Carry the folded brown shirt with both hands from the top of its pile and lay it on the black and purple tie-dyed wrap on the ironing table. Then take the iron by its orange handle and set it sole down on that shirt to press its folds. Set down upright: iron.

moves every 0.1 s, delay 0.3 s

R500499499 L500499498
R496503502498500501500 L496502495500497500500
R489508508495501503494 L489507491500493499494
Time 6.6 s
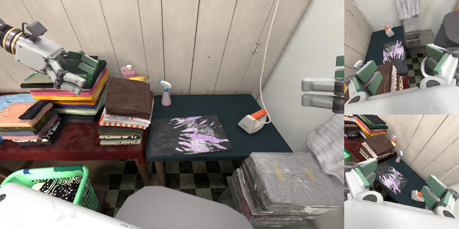C544 R569531308459546579585487552112e641582221 L435550343579561507512495401112e356582273

R482513513492501504500e505483509 L483513486500490498500
R479517516490502505500e499494526 L479516483499489498500
R476519518489502506496e493503538 L478517483499488498496
R472522521488502506500e490504541 L477519483498486498500
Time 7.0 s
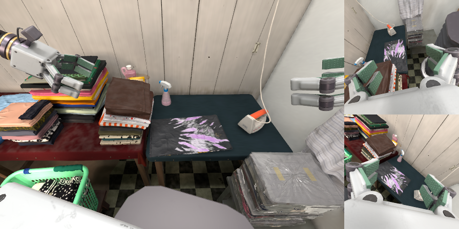C544 R566534311458549577585492552106e642579221 L432552341579561512519495402108e358587270

R471523523487502507496e487503541 L475521483498484498496
R469524523486502507500 L475521483497484497500e520527462
R468526524486503508497 L476522485496484497497e514516455
R467526525487503508500 L478521488495484497500e513510457
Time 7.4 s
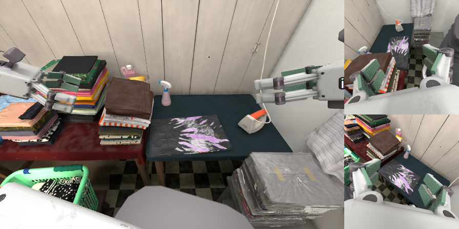C544 R553544321455559567587511549097e639578239 L421562333576558530541492409097e368607255

R466527524487503508497 L479520491494484496500
R467527524487504508500 L482519495493484495497
R468526524487504508500 L484519499492484495495
R468526523488504509500 L486518502492485495500
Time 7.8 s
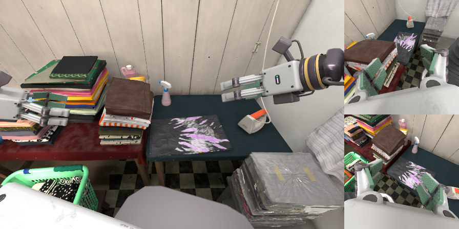C544 R541554331451566557586528542092e633581252 L412570328571556542559484421094e374613241

R469525521489504509495 L488516504492486494500
R470525520489504508500 L490515506491486494497
R470525520489504508500 L492515509490486494496
R470524520490505508500 L494513512490487493500
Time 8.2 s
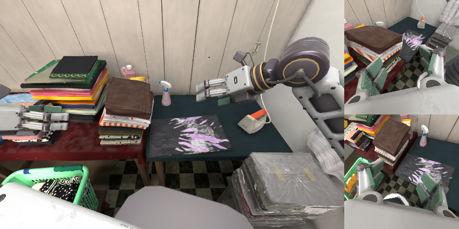C544 R527566342445570547584545530089e623586264 L405579329565556551574470439089e381617230

R471524520491505508497 L495512514490487492500
R472523518491505507500 L497512516489488492500
R474522517491505507500 L499511518488489492497
R474521517492505507500 L501509521488489492500
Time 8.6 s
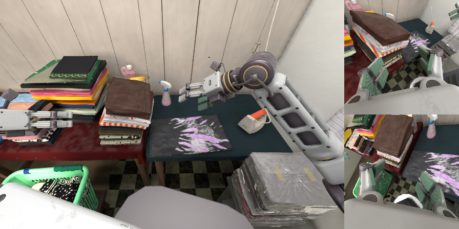C544 R514577351440570539580558517084e612591272 L401586334560558555580455460085e382617227

R474522517493505507500e474515507 L502508523489489492500
R475521516493505507500 L504508524489490491500
R476520515493505507497 L505507525488490491500
R477519514494506507500 L506506526488490490500
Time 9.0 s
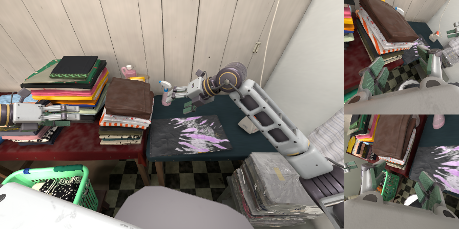C544 R502588359436569534574567503083e603596276 L401591343558561554578440484082e379615230

R477520513494506507500 L507505528488491490500
R478519513494505506500 L508504529488492490500
R478518513494505506500 L509504530488492490497
R480517512495505505500 L509504528489492490500
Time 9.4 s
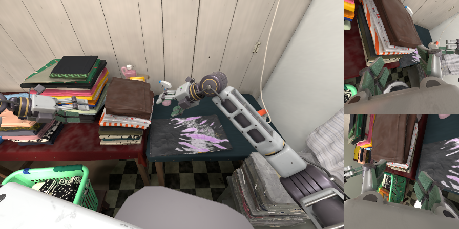C544 R491597366432566532567574491080e593601279 L403596354559562551569428507082e374612237

R483515510496505505500 L508502525491493491500
R487510507497504504500 L507501520493495493500
R491507504498503503500 L505500514495496495500
R495503502 L503498506
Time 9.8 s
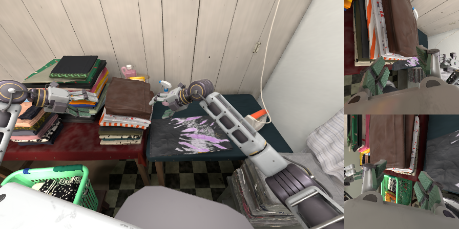C544 R482605372429563531560577480080e584603280 L407598367563562547556422528079e369608249

L502497501
R501498498500500500500 L501497499500500500500
R501498498 L501498498
hold
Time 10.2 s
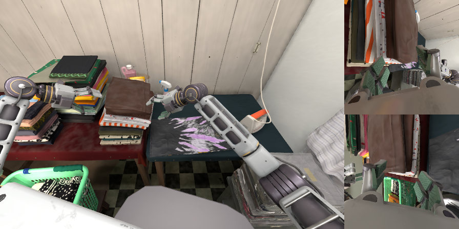C544 R478609374428562531557579476080e580605280 L408599372564562546550421536079e367606255

Le507508505
Le514515509
Le517517511
Le517516512
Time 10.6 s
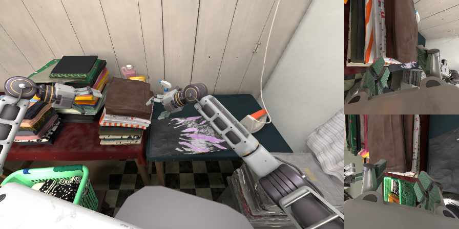C544 R478608374428562531557579475080e580605281 L408599373564562546550421536079e368607255

Le517516512
L500499499e518515512
Le515511511
hold
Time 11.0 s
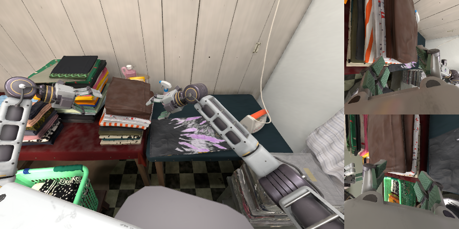C544 R478609374428562531557579475080e579605281 L408599373564562546550421536079e374612258

hold
hold
R494503502 L504502503
R488508506 L508505508
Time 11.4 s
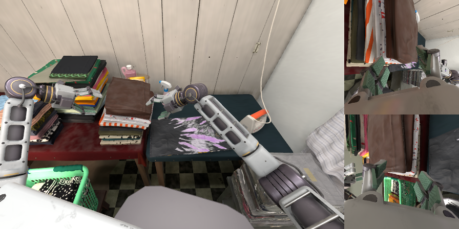C544 R478609374428562531557579475080e579605281 L408599373564562546550421536079e380617262

R485510508 L510508511
R487508508 L510508510
R489507505 L510507507
R491506503 L510506505
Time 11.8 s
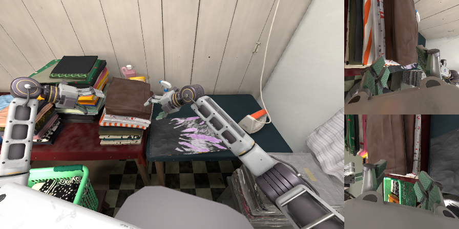C544 R474611376428562531557579475080e577605282 L410601375564562545550421536079e380617263

R492506502 L509506505
R492505502 L509506505
R493505502 L509506505
R494504502 L508505504
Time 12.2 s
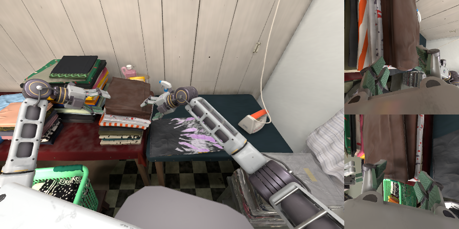C544 R469615379428562531557579475080e572604283 L414605379564562545550421536079e381618264

L505502502
hold
R501498498 L501498498
R501499498500500500460 L501498498500500500460
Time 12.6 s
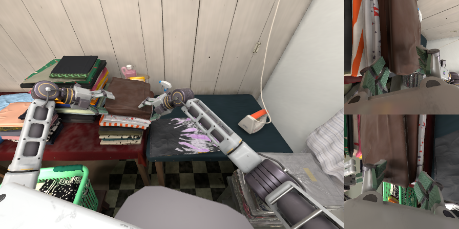C544 R466618380428562531557579475080e569604284 L418608381564562545550421536079e382618265

R501499499500500500460 L501499499500500500460
R501498499500500500460 L500499499500500500460
R500498499500500500460 L501498499501500500460
R500499498500500500490 L501498499501500500460
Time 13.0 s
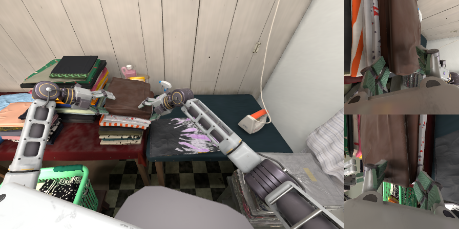C544 R466618380428562531557579475072e569604284 L418609381564562545550421536073e382618265

R499499498500500500490 L502498499500500500490
R499499499500500500490 L502498499500500500490
R499498499500500500490 L502499499500500500490
L502499498500500500490
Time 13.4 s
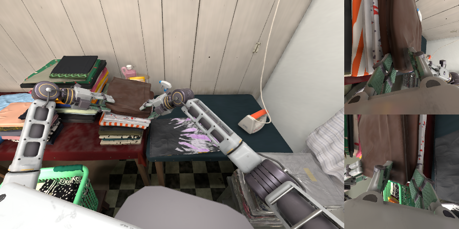C544 R466618380428562531556579475054e569604284 L417608381564562546550421535041e382618265

hold
hold
hold
hold
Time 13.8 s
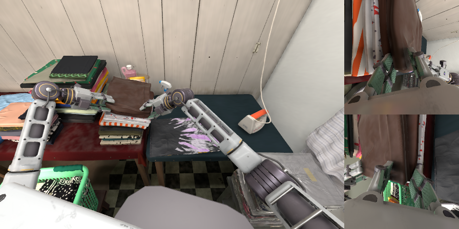C544 R466618380428562531556579475053e569604284 L417608381564562546550421536040e382618265

hold
R499489499 L501493498
R500479498 L501486498e500498508
R500468498501500500490 L501479498
R500463498501500500490 L500476498500501499490
R501459498500500500490 L500474497500501499490
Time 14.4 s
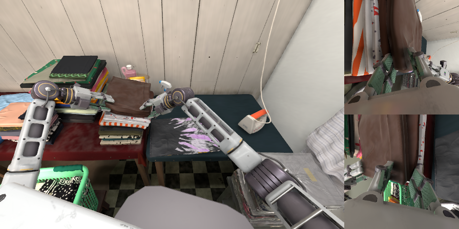C544 R466616380428562531557579475050e569603284 L417607381564562546550421536040e382618265

R501460498500500501490e496487509 L500474497500501500490
R500465498501499501490 L500477497501501500490
R500472498501499501490 L500483497
R500481497501499501490 L501489498
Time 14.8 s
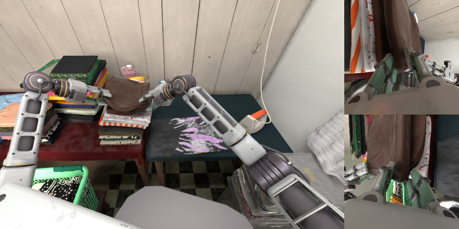C544 R467599380429563532557578474041e570597288 L417596381564562545550422536037e379615270

R499490497501500502490
hold
hold
hold
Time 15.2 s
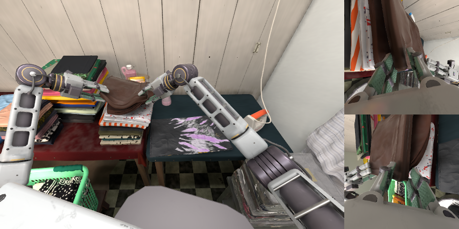C544 R468593380429563531558577474040e570594290 L416592381564562545550421536036e378613271

hold
R499495498501499502515
hold
hold
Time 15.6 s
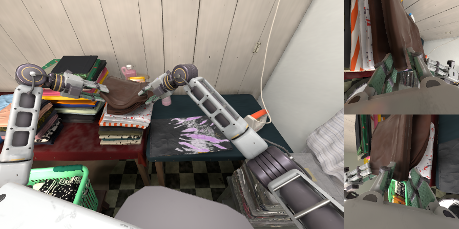C544 R468593380429563532557578474040e570594289 L416592381564562545550421536036e378613271

hold
hold
hold
R501499498501500500460
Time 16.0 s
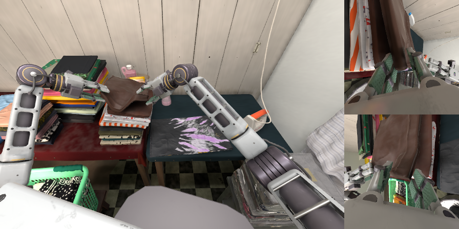C544 R467592380428562531556579475055e570595290 L416592381565562545550421535036e378613271

R501499498501500500460
R501498498500500500460
R500498499500500500463
hold
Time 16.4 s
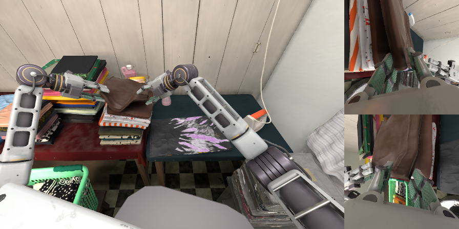C544 R467592380428562532556579475045e570595289 L416592381565562545550421536036e378613271

hold
R501498498
hold
hold
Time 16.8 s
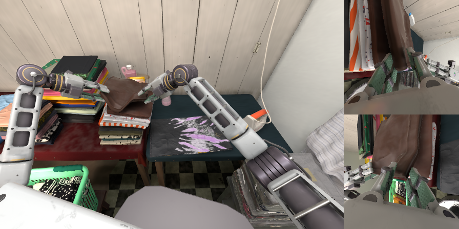C544 R467592380428562532556579475035e570595289 L416592381564562545550421536036e378613271

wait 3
R501497498
R501496497
hold
R501498498
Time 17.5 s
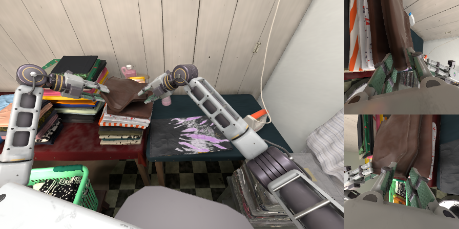C544 R467592379428562532556579475035e570595289 L416592381565562545550421536036e378613271

hold
hold
R502486501502500500500 L501486501503499500500
R503472504504500500500 L501472504505499500500
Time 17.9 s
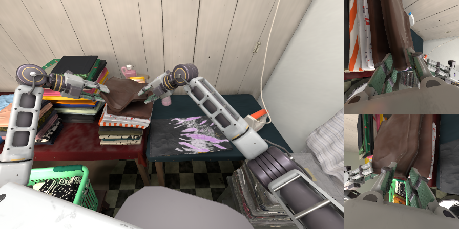C544 R467592379428562532556579475034e570595289 L416592381565562545550421535036e378613271

R504458507507500500500 L502459506507499500500e497489519
R504451509509501501500 L502451507509499500500e497487522
R504446509510501501500 L503446508510499500500e496484523
R505443510511501501500 L503444509511499500500e495481523
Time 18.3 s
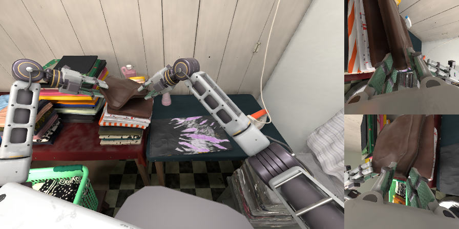C544 R468585381428561533557579479035e570592291 L416585382565560548550420532036e378612273

R507443510511501501500 L505444509511499500500e494479522
R511445511510501502500 L508446510511498501500e495478522
R521450512510500502500 L519451509509499501466
R531457512509500502500 L531458510508499500500
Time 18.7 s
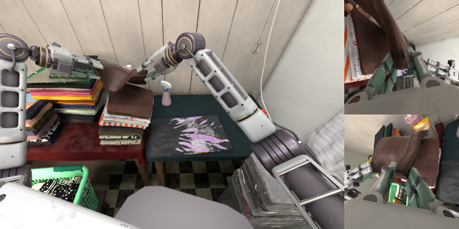C544 R471560386428556542558581491034e570579296 L417560387565551556549415520034e375602285

R543470512506500501500 L543471510506499500500
R550482510504500501500 L550483509505499500500e508491519
R554493509 L553493508e513497519
R555499508 L554498507502499499500e515498520
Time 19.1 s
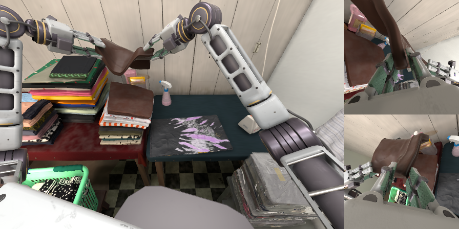C544 R481544391428551547557582500034e573573298 L427544392564546562550414513031e374594292

R555500508501500500500 L554500506e517498520
R555501507 L553501506501499499500e521499522
R555499507500500500500 L553500506501498500500e525499524
R555501508500500500500 L554501507501498500500
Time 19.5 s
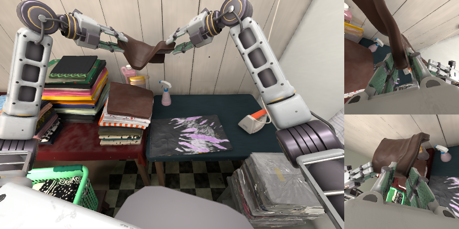C544 R503541395427549547557582502034e583572296 L449542395563545563550414511031e377590300

R555503508500500500500e513497496 L554503507
R553508506e512501495 L552509507501498500500
R548519505499500500500 L547520505500498500500
R541530503 L540530504499498500500
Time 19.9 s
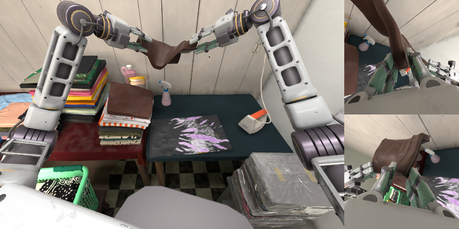C544 R529543400425549545556583503034e592572292 L475543399562545564550414512031e390589312

R531541500498501499500 L530541502498499500500
R521547498497501499500 L520549500498499500500
R513551497496501499500 L512553498498499500500
R508552496497500500500 L508554497497499500500
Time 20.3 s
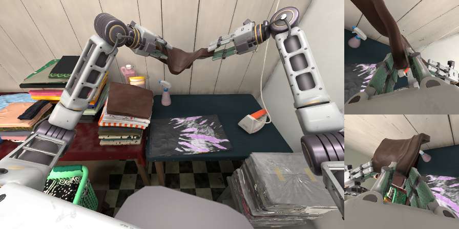C544 R545553402425550544556583502034e596574290 L491553400562546563549414514031e397592316

R508553495497500500500 L507554496497499501500
R508552495497500500500e496521491 L507554495498498501500
R508551492496501500500 L507553493498498501500
R507551487496500500500 L506552489497499501500
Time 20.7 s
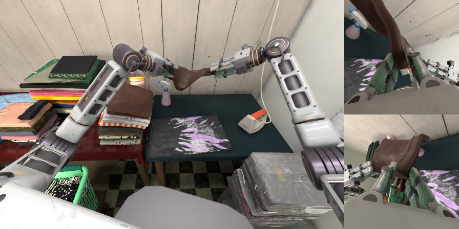C544 R551576401425553541557582498034e599583285 L497576400563549560549414518031e397601309

R506549479496500500500 L506549481497499501500
R505545472497500500500 L505546474497499501500
R505539465497500500500 L505541466497499501500
R505535460496499500500 L504537461497500501500
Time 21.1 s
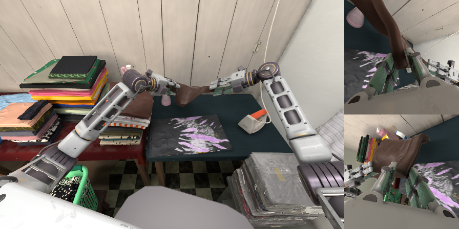C544 R554602397426556538557582492034e601596276 L500602395563552557549416523031e395611298

R505532456495499500500e510523467 L504533458497500501500
R505531455495500501500 L504532457496500501500
R505530457496499501500 L504531458496500501500
R505529460496499501500 L504529461497500501500
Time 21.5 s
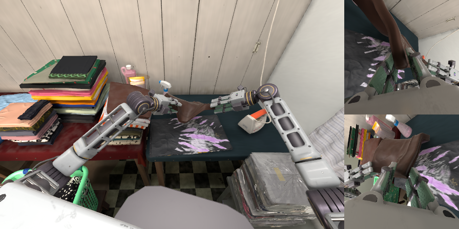C544 R555617384426558535558581488034e605604266 L501617382563555554549417527031e392616289

R506528463495499499500 L503530464495501501500
R507528467495499498500 L502531469492503500500
R509528474495499497500 L501533476491504499500e491497491
R506525479496499498500 L500527482495500500500
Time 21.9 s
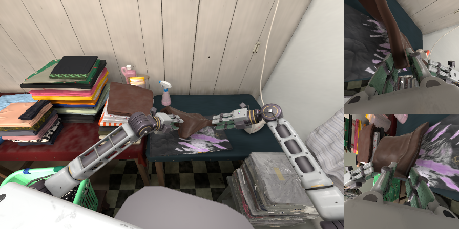C544 R556631365425558532555582483034e610614247 L503630363561556556549418529031e389622274

R508524483 L500527485493502499500
R509522487497498496500 L498526490
R510522491496498495500e500500499 L497526494492502498500
R510522493e500499502 L496527495
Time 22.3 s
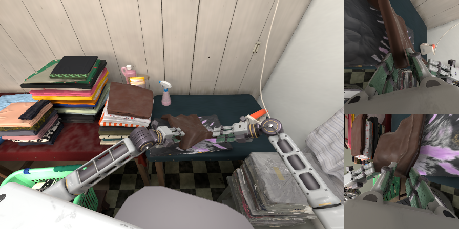C544 R557642356424557531554582481034e611617238 L505641354562559552551419531032e387623267

R510517496e503497504 L496519498
Re505494506 L495510501
R511503499497498491500
hold
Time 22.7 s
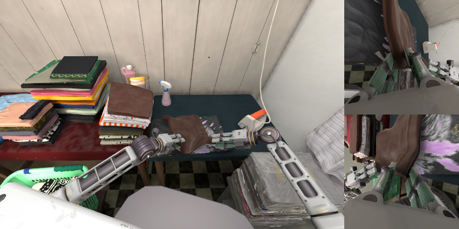C544 R557649354422555530551584480034e610620236 L505649351563558553549419531032e388624262

R511504498498499492540 L494505502493504500540
R512508498 L494509502493503500540
R508509498498498493500 L496510501494503500540
R502510499 L498511498
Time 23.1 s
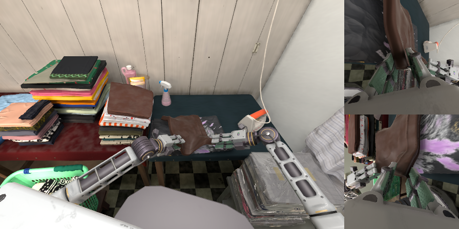C544 R557649354422555530552583480034e610620236 L505650351563558551549419532032e388624262

R502511498 L497511497499501500500
R502510498 L497511497
R503510497 L496510497
R508508496 L493507494
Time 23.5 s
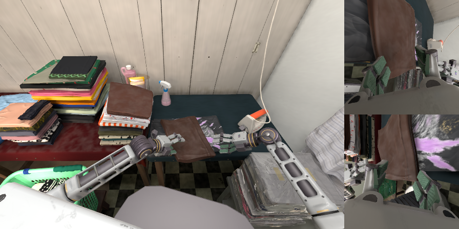C544 R560655353426561527557579479075e610619235 L503655351564562546550421536074e385622264

R514505494 L488504491
R520499492 L483500487e482488492
R522494491 L481494484e479485491
R519483492 L483484486e480485494
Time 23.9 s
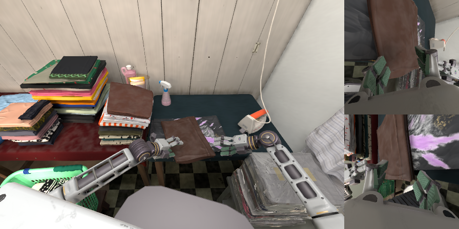C544 R563659352426562527558579479075e610619235 L500659349564561546550421536074e384621262

R515474493 L487474489e484486498
R511466496 L491466493e487486502
R507463497 L494463495e489487505
R505468498 L496468496e492490506
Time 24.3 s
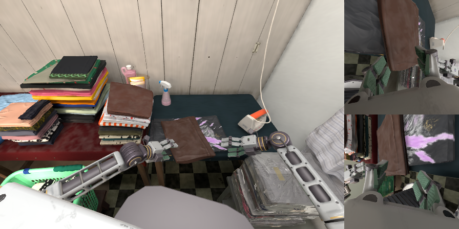C544 R571654348426562528558579479075e614617231 L493655344564561546550421536074e376615258

R504476498 L497476496
R501486499 L498486498
R500494499
hold
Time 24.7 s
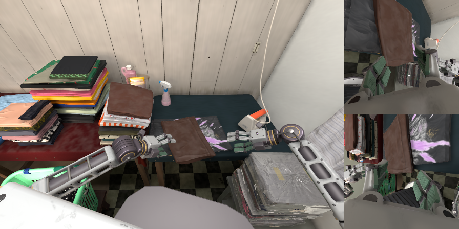C544 R575640347426562528558579479075e620612230 L490641342564562546550421536074e370609259

R500499499
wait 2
R499499499
L499498498
hold
L500498499
hold
